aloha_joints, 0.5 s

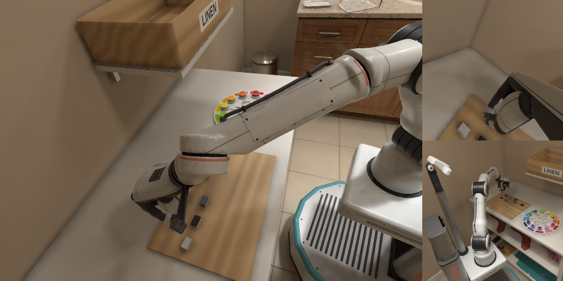R joints -50 29 76 -41 54 35, 579 525 876, -1 2 -100, 97 25 0, 4, tips 21 46 176, 23 81 178, 9 62 92, -14 59 81, -30 58 74. Torso joints 324. Camera 282 663 1438, 43 -54 -72, -85 -52 -11
[-0.864, 0.500, 1.328, -0.724, 0.947, 0.609, 0.03, 0.021, 0.046, 0.176, 0.023, 0.081, 0.178, 0.009, 0.062, 0.092, -0.014, 0.059, 0.081, -0.030, 0.058, 0.074, 0.324]

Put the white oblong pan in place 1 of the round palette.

[-0.690, 0.307, 1.566, -0.548, 0.841, 0.438, 0.00, 0.022, 0.055, 0.174, 0.024, 0.072, 0.175, 0.009, 0.064, 0.089, -0.015, 0.060, 0.080, -0.031, 0.060, 0.072, 0.324]
